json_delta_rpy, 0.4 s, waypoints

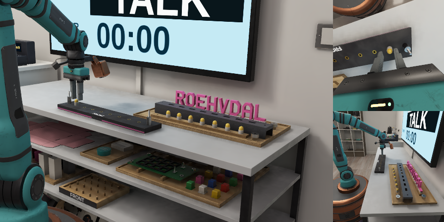R 330 376 56, 0 0 -100, -44 90 0, 29. Base. Camera 14 -1197 416, 40 88 -25, 91 -41 3

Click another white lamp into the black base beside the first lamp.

{"arm": {"position": {"x": 114.2, "y": -113.5, "z": 26.2}, "rotation": {"roll": 0.0, "pitch": 0.0, "yaw": 1.0}}, "base": {"forward": -0.1, "left": 0.0, "turn_left": 0.0}}
